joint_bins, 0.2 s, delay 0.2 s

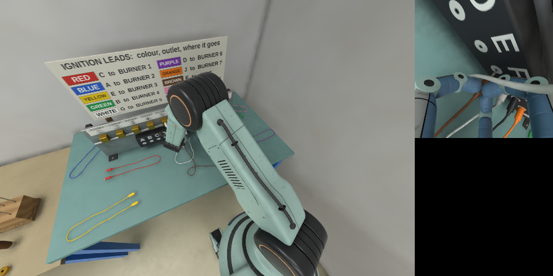R joints -21 44 107 60 -32 20, 605 129 883, 69 -19 -70, 23 -85 46, 5, tips 0 -12 133, 5 3 128, -11 9 134. Torso joints 301. Base. Camera 40 181 1547, 57 -24 -78, -38 -92 0

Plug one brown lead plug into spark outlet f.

128 128 127 129 128 127 0 128 129 127 126 127 127 129 126 126 128 128 128 128
